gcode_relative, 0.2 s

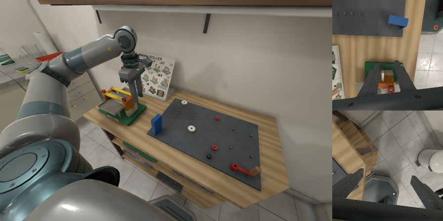R 405 -445 184, 0 0 -100, -69 -72 0, 128. L 455 387 194, 0 1 -100, -98 -19 0, 37. Base. Head 29 44. Camera 125 40 545, 63 35 -70, 49 -87 0

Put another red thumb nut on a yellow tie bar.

T2 G91 G1 X3.2 Y-47.9 Z-5.4 A0.1 B0.0 C17.2 S37.5
